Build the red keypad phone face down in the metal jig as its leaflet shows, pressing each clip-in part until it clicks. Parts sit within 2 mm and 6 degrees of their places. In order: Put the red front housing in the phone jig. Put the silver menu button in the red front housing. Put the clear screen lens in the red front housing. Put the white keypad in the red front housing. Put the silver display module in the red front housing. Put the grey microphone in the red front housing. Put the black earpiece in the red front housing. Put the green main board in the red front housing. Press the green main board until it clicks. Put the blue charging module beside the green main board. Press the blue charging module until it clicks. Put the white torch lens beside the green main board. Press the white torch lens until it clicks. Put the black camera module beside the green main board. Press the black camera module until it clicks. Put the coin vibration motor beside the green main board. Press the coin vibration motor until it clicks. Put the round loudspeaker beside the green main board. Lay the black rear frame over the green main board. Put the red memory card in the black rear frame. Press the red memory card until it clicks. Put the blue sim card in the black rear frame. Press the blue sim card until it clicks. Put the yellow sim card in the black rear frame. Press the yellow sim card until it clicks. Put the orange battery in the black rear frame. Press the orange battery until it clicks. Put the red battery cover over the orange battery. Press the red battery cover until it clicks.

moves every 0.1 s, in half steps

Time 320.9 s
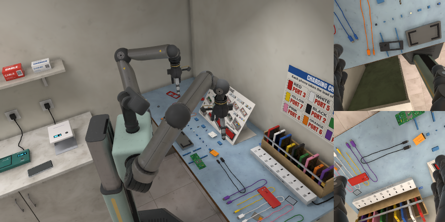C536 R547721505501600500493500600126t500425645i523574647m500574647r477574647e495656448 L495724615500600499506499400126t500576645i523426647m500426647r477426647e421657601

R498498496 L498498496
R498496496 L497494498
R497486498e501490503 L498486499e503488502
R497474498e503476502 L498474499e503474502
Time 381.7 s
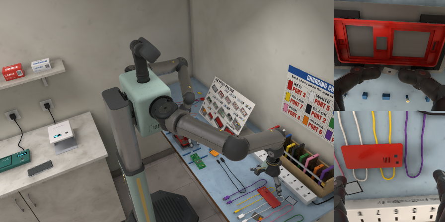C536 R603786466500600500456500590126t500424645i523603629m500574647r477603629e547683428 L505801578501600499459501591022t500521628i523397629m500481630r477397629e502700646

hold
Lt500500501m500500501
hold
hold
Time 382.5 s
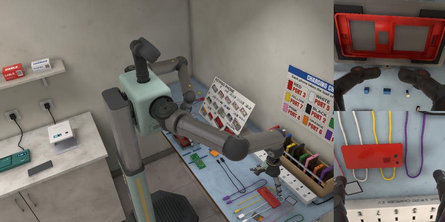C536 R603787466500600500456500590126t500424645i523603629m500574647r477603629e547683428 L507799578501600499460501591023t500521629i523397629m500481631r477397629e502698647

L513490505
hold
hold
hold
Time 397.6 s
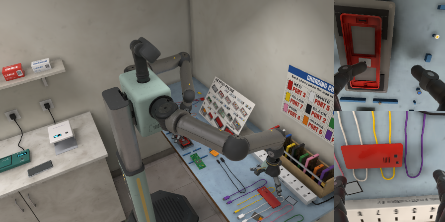C536 R603786466500600500456500590126t500424645i523603629m500574647r477603629e547683428 L506794576500600500590500543064t500541640i523399630m500459641r477397629e506688641

hold
Lm500501500
hold
hold
L502510501
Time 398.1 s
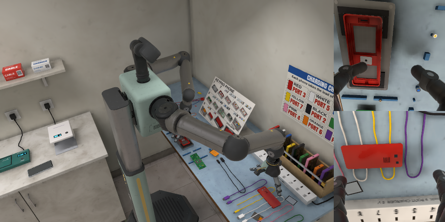C536 R603786466500600500456500590126t500424645i523603629m500574647r477603629e547683428 L506794576500600500590500543063t500541640i523399630m500460641r477397629e506688641

L504520500
L503520499
L500514500
hold
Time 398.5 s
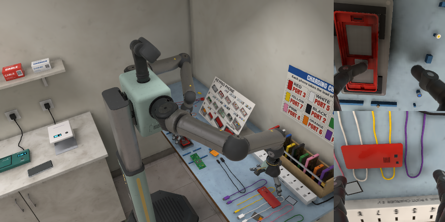C536 R603786466500600500456500590126t500424645i523603629m500574647r477603629e547683428 L507797576500600500590500543063t500541640i523399630m500460641r477397629e507691640

L497502501
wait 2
L496502500
L494502499
L492502498m500499501
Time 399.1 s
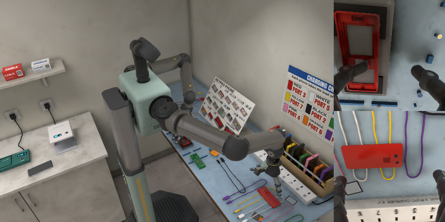C536 R603787466500600500456500590126t500424645i523603629m500574647r477603629e547683428 L506798575500600500590500543062t500541640i523399630m500462640r477397629e507691640

L492500498
L492498498m500497501
L493492501
L496482500m500499500
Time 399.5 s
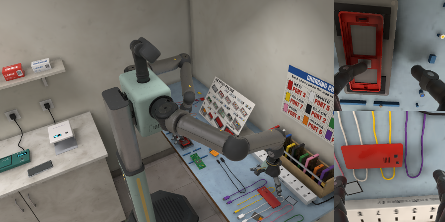C536 R603787466500600500456500590126t500424645i523603629m500574647r477603629e547683428 L505797575500600500590500543063t500541640i523399630m500460641r477397629e507691640

L497474501
L497482501
hold
hold
hold
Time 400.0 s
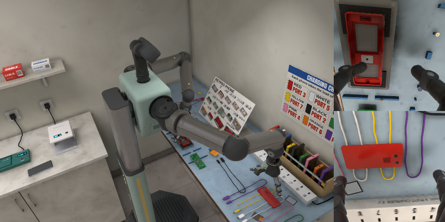C536 R603786466500600500456500590126t500424645i523603629m500574647r477603629e547683428 L505794575500600500590500543064t500541640i523399630m500460641r477397629e507688640

R516502491500496500500t500503500m500497500 L497494528
R538508480500492500500t500507500m500493500 L496490559
R562516470502486501500t500510500m500490500 L496486593e439472581
R574522463503484499500t500511500m500490500e542518549 L495484611e417466592
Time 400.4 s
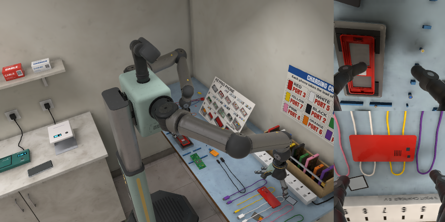C536 R611789461499600501451499587119t500431645i523603629m500567647r477603629e551683433 L505792587500600500590500543064t500541640i523399630m500460641r477397629e499685651

R582526458503482499500t500510500m500490500 L495484620e404470591
R577530457502482501500t500508500m500489500 L494484622e393472586
R558530468501488498500t500506499m500489499e543544573 L495484620e392476567
R536528479499492497500t500506499m500489499 L494486622
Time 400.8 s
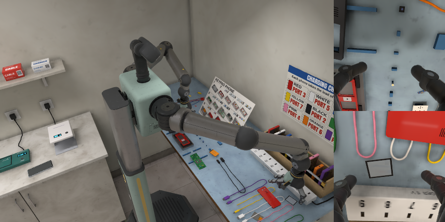C536 R628796453498600503441496580096t500441646i523603629m500554647r477603629e561690448 L505789614501600500590500543064t500541640i523399630m500460641r477397629e476679670

R516518488t500506499m500489499 L496486622e389500551
R504502497t500507500m500489495 L496486622500500500500e395510539
Rt500508500m500489490 L492490625
Rt500509500m500489487 L494494617
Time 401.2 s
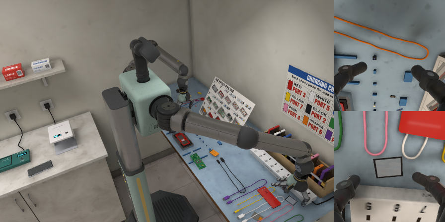C536 R630798451498600502439497579074t500447645i523603629m500540642r477603629e563693452 L505786641501600499590500543064t500541640i523399630m500460641r477397629e451679680

Rt500509496m500496493 L496500596502500501500
Rt500509493m500496493 L498506567
Rt500509491 L497506535
Rt500508491
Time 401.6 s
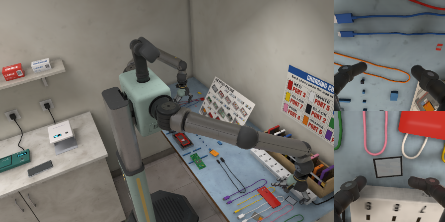C536 R630798451499600502439497579056t500459640i523603629m500532632r477603629e563693452 L504787657500600499590500543064t500541640i523399630m500460641r477397629e444680681

Rm500499499
Rt500503495 L498498499
Rt500502496
Rt500502496
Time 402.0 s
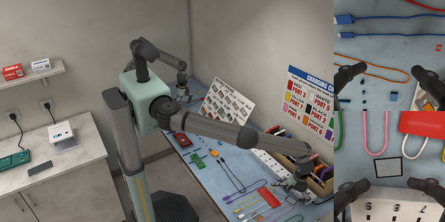C536 R630798451499600502439497579049t500465632i523603629m500532631r477603629e563693452 L504787657500600500590500543064t500541640i523399630m500460641r477397629e444680681

R496498503t500501502i500499501m500496499r500499501
Rt500499501i500499500m500499500r500499500 L499498497
R496496500t500500501m500499500
R496496500t500501497i500501499m500502500r500501499
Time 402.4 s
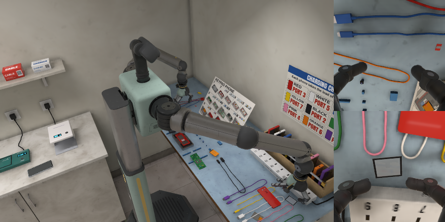C536 R630798451499600502439497579047t500465631i523600631m500530630r477600631e563693452 L505787657500600500590500543064t500541640i523399630m500460641r477397629e444680681

Ri500504496r500504496
Rt500501498i500504496r500504496 L497500501
R497504501i500504497r500504497
R496516500i500502498r500502498
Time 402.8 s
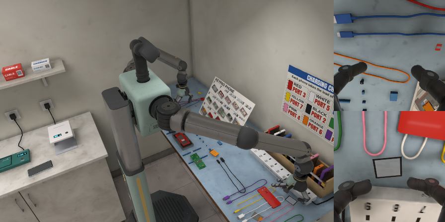C536 R630799451499600502439497579047t500467629i523600632m500531630r477600631e563693452 L505787657500600500590500543064t500541640i523399630m500460641r477397629e444680681

R494524499i500503497r500503497
R495526497i500501499r500501499
R495520497
R496508500
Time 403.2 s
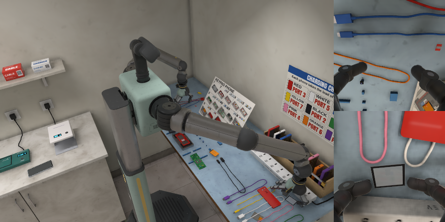C536 R630804451498600502439497579047t500467629i523603629m500532630r477603629e563697453 L505787657500600500590500543064t500541640i523399630m500460641r477397629e444680681

R496502503
R497504501
R497506501
R497508501
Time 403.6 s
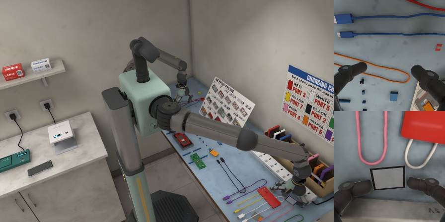C536 R630805451499600502439498579047t500467628i523603629m500532630r477603629e563698454 L505787657500600500590500543064t500541640i523399630m500460641r477397629e444680681

R496508500t500500501
R496508500
Rt500500502m500500501
hold
Rt500499503
R496506500
R496504500
Rt500499503
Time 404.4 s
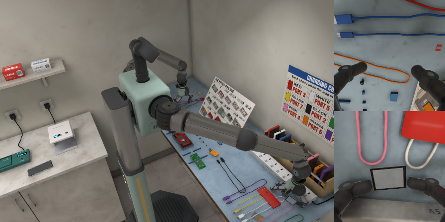C536 R630805451499600502439498579047t500467628i523603629m500532631r477603629e563698454 L504787657500600500590500543064t500541640i523399630m500460641r477397629e444680681

hold
Rt500499503
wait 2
Rt500504501m500496500
Rt500506501
Rt500506500m500495500
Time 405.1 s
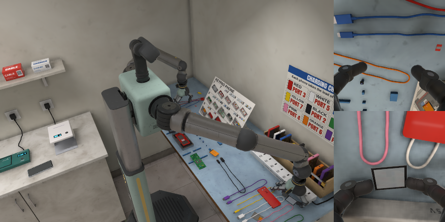C536 R630805451499600501439499579041t500470629i523603629m500529631r477603629e563698454 L505787657500600500590500543064t500541640i523399630m500460641r477397629e444680681

Rm500495500
Rt500500501m500498499
Rt500502499i500497503m500495498r500497503
Ri500494505r500494505
Ri500494505m500495498r500494505
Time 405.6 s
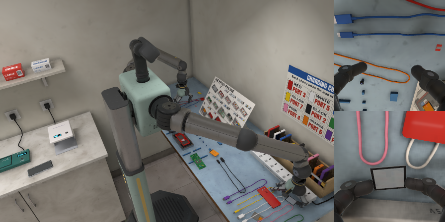C536 R630805451499600502439498579041t500469628i523601631m500528630r477601631e563698454 L504787657500600500590500543064t500541640i523399630m500460641r477397629e444680681

R495504502t500503500i500494505r500494505
R495502502i500494505r500494505
R495498502i500494505r500494505
R496492500i500496503r500496503
R496484498
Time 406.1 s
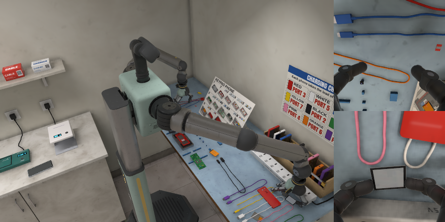C536 R629805451499600502439497579041t500469629i523594637m500528630r477594637e563697453 L505787657500600500590500543064t500541640i523399630m500460641r477397629e444680681

R498474499
R497476501
R496486500t500504499i500498501r500499501
hold
